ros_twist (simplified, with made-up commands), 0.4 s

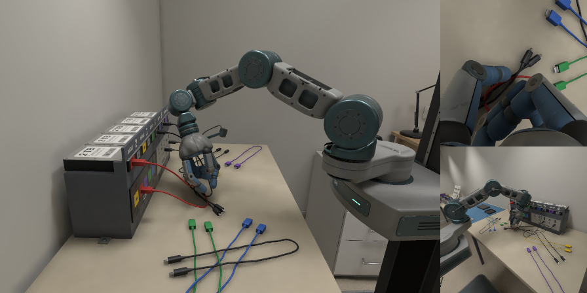R 540 -73 56, -32 39 -86, 77 64 0, 17, tips 0 -18 158, -23 0 95, 0 18 158, 16 0 125. Base. Camera 574 665 434, -9 -94 -33, -100 8 3

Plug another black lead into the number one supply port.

twist: {linear: {x: -0.013, y: 0.041, z: -0.027}, angular: {x: 0.00, y: 0.00, z: 0.17}}
gripper: {position: 0.017}
thumb: {thumb_x: 0.000, thumb_y: 0.000, thumb_z: 0.000}
index: {index_x: 0.000, index_y: 0.000, index_z: 0.000}
middle: {middle_x: 0.000, middle_y: 0.000, middle_z: 0.000}
ring: {ring_x: 0.000, ring_y: 0.000, ring_z: 0.000}
cmd_vel: {linear: {x: 0.000, y: 0.000}, angular: {z: 0.000}}
